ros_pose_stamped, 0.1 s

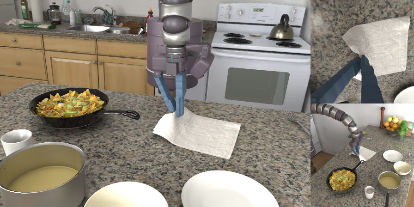R 693 144 969, 1 8 -100, 17 98 8, 2. Camera 1511 262 1349, -89 -21 -39, -24 97 3
pose: {position: {x: 0.6934, y: 0.1444, z: 0.9694}, orientation: {x: 0.086, y: 0.995, z: 0.041, w: 0.001}}
gripper: {position: 0.0020}

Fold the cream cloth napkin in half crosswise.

pose: {position: {x: 0.6938, y: 0.1469, z: 0.9715}, orientation: {x: 0.086, y: 0.996, z: 0.036, w: 0.000}}
gripper: {position: 0.0000}
